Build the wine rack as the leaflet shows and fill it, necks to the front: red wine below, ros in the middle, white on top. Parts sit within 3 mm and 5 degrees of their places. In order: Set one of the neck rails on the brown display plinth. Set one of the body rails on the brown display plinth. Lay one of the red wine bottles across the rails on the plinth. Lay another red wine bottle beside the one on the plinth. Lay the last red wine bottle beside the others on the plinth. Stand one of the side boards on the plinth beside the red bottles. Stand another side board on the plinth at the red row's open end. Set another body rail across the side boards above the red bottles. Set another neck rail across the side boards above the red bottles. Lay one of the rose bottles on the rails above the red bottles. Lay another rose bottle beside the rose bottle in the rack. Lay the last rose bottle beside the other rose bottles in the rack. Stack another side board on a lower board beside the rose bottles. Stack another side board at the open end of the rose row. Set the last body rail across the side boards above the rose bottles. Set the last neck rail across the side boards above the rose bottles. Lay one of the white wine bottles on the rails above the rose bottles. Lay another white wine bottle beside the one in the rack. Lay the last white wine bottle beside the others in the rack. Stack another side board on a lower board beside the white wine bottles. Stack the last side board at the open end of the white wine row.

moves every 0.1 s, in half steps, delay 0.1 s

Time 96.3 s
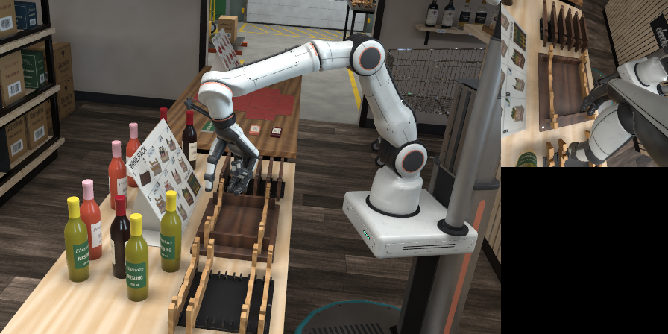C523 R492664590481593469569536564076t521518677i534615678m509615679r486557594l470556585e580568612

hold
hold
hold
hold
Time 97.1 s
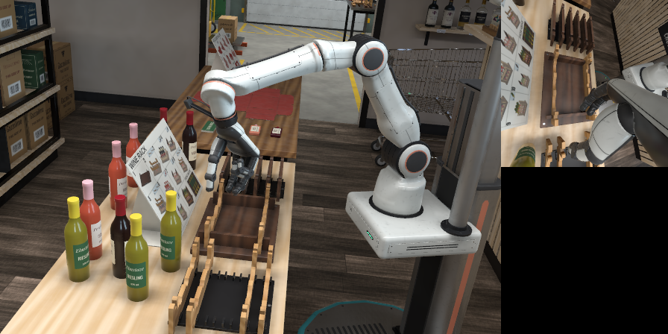C523 R489663589481592465560539570076t521518677i534615678m509615679r486557594l470556585e583568611

R446480492492454516500
R442478490493450519500
R440476489493448521500
R438476488493450521500
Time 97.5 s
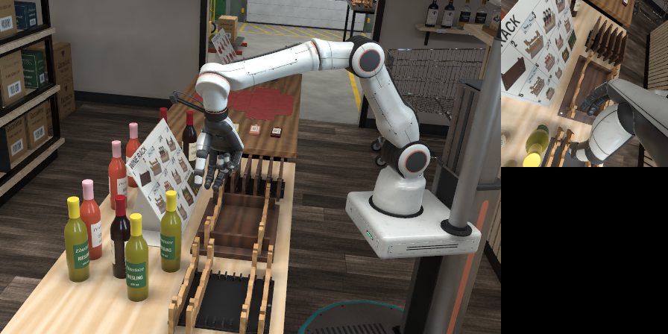C523 R477659586486588454527548584076t521518677i534615678m509615679r486557594l470556585e581569611

R439476487493450521500
R440478485495450522500
R440476485494450524500
R441476483496450525500
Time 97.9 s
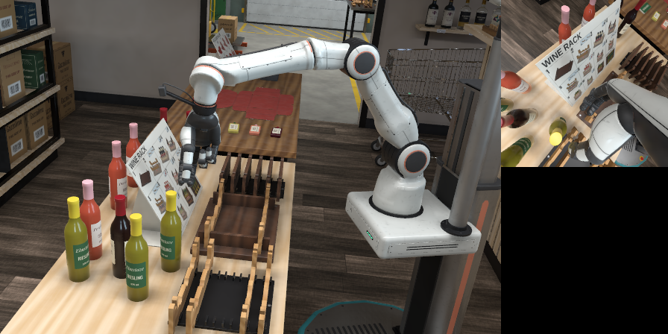C523 R463655582494584447486552584076t521518677i534615678m509615679r486557594l470556585e578571612

R442476481498452526500
R444478478500452527500
R444478478499454529500
R444482478499454529500
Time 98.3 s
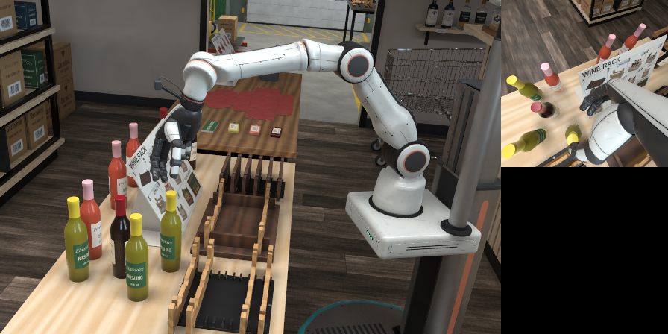C523 R451650578501584445446547570076t521518677i534615678m509615679r486557594l470556585e575574612

R440486480499454531500
R437490478499456533500
R437496478498458535500
R440504480499458536500
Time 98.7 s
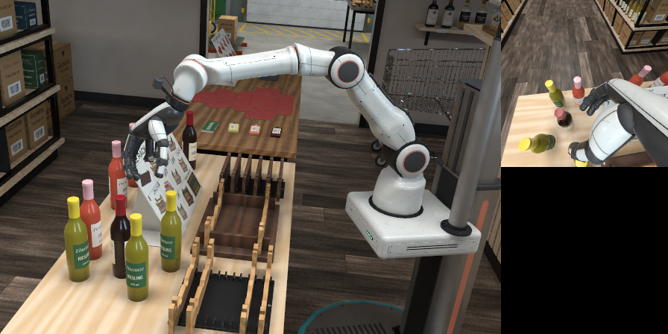C523 R437648573502584446416531545076t521518677i534615678m509615679r486557594l470556585e569578613

R451512481499460531500
R462518478500462530500
R473530475502464526500
R483540473502466522500
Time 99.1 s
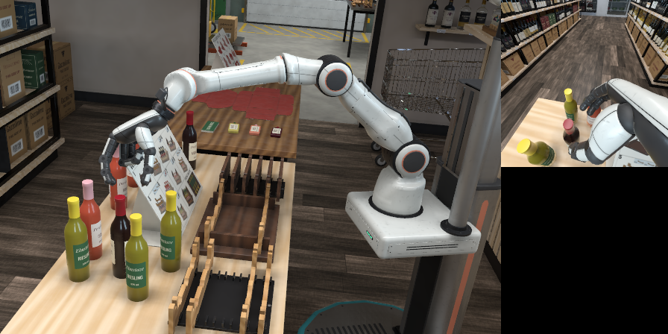C523 R427652568501586449402511516076t521518677i534615678m509615679r486557594l470556585e563584614

R490558472501474516500
R496568478498484512500
R501560485496492507500
R502540492
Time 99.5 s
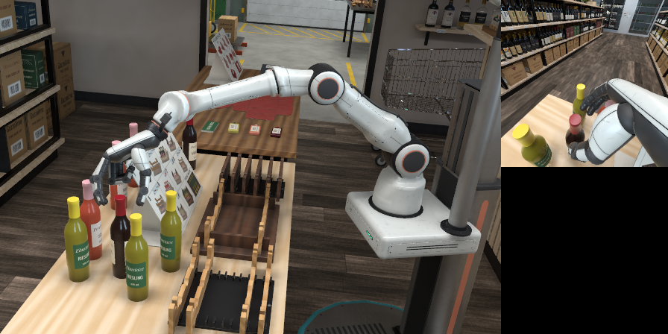C523 R425665563502587451400501497076t521518677i534615678m509615679r486557594l470556585e558591614

R504520497
hold
hold
hold
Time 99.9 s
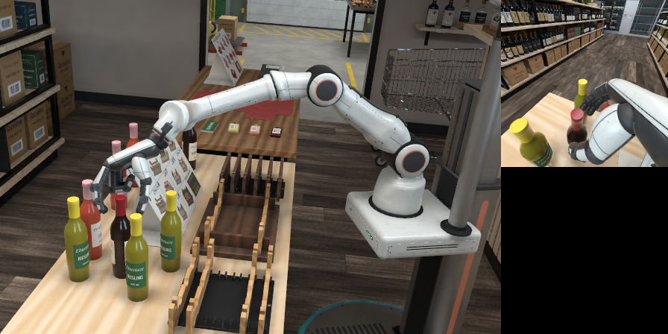C523 R425669562501586450400500497076t521518677i534615678m509615679r486557594l470556585e557592613

R501518498
R502538496
R503556495
R504556493
